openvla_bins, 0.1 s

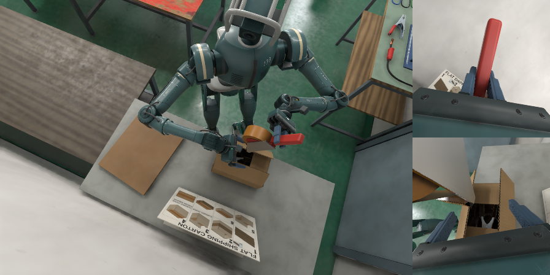R 165 75 976, 71 28 64, -9 94 -32, 108. L 264 18 772, -28 77 -57, -76 -54 -36, 22. Base. Camera 1162, 3 -31 -95

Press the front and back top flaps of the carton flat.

128 128 128 128 128 128 250 128 128 128 128 128 128 0 128 121 134
